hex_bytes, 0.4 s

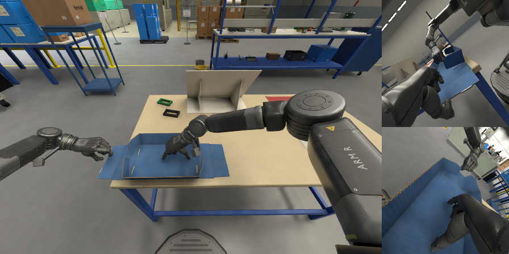R -69 519 327, 0 100 1, -100 0 -1, 75, tips 15 -14 122, 15 108 123, 6 44 74, -10 40 66, -21 39 59. L -382 512 321, 46 89 0, -89 46 -1, 26, tips 16 -18 106, 16 -75 108, 6 -44 74, -10 -40 66, -22 -39 60. Base. Head 0 39. Camera 530, 0 70 72, 100 0 0

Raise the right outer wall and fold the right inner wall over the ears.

8008008008008008005F980280F8007F37F58038008008008008008008008008007FB7F29278167F47EEB99800800800800800800800800800800800800800800800800800800800800
